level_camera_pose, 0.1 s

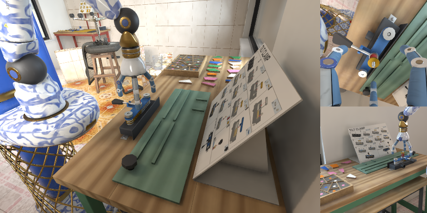R -103 288 560, 0 100 0, 93 0 -36, 134, tips 0 -74 147, 65 37 147, -66 38 147. Base. Camera 1246, -3 52 85, 100 6 0
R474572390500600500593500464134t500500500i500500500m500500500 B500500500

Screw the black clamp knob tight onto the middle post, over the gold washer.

R474568386500600500593500464117t500508500i490494500m509495500
